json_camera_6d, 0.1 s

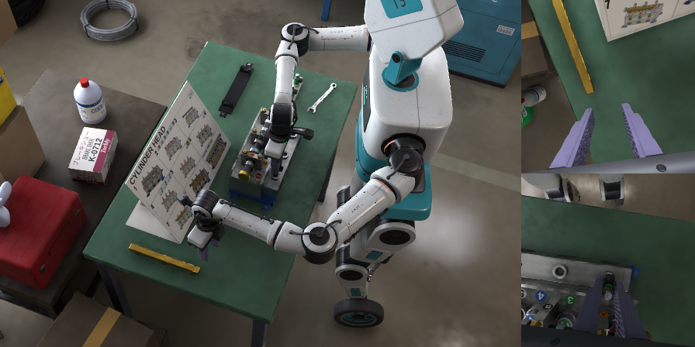R 49 -20 1918, -4 56 83, -34 77 -53, 18. L -147 222 1768, -4 55 83, 50 -71 49, 45. Base. Camera 2517, 4 -56 -83
{"right": {"position": [0.049, -0.020, 1.918], "rotation": [0.939, 0.303, -0.161, -0.341, 0.774, -0.533], "gripper": 0.018}, "left": {"position": [-0.147, 0.222, 1.768], "rotation": [-0.864, -0.436, 0.253, 0.502, -0.710, 0.494], "gripper": 0.045}, "base": [0.000, 0.000, 0.000]}

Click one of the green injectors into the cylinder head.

{"right": {"position": [0.049, -0.015, 1.926], "rotation": [0.939, 0.303, -0.160, -0.341, 0.774, -0.534], "gripper": 0.000}, "left": {"position": [-0.147, 0.222, 1.768], "rotation": [-0.864, -0.436, 0.253, 0.502, -0.710, 0.494], "gripper": 0.045}, "base": [0.000, 0.000, 0.001]}
